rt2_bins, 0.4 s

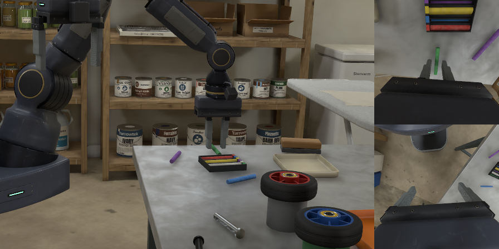R 370 75 265, 0 0 -100, 0 100 0, 110. L 326 535 23, 0 0 -100, -53 -85 0, 26. Camera 1371 -571 430, -70 67 -23, 69 73 4

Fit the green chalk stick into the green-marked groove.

0 128 128 128 128 128 128 0 128 128 124 128 128 128 195
